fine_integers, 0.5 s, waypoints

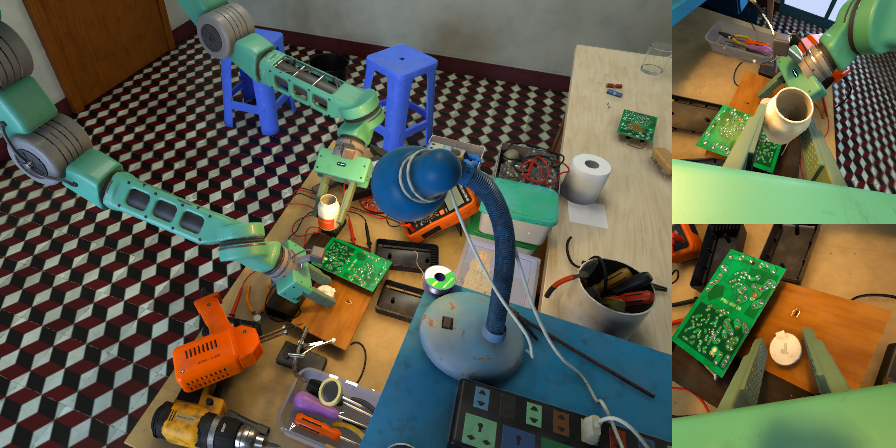R 505 -44 44, 48 43 -76, 67 -74 0, 47. L 456 27 174, 14 -80 -59, -98 -18 0, 41. Base. Camera 831 -543 831, -38 61 -70, 85 53 0
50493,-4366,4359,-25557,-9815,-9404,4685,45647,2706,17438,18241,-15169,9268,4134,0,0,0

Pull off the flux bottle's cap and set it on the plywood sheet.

47216,-7520,12777,-25555,-9813,-9403,4685,46942,1181,16558,18857,-14617,9588,3599,-1,18,1
